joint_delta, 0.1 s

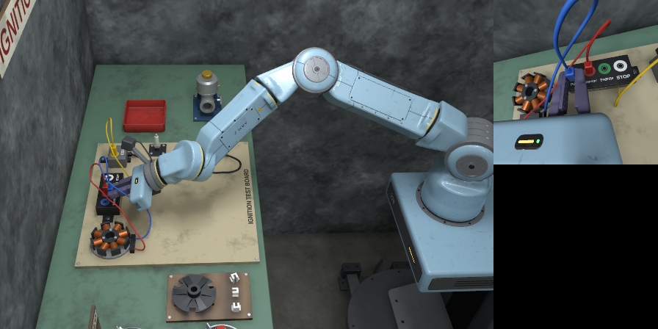R joints 21 68 49 73 48 -34 114, 869 29 64, 91 1 -42, 0 -100 -1, 10. Torso joints 493. Camera 668 916 977, -7 -72 -69, -100 6 4

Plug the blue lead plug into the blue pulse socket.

R481514484453515528472490
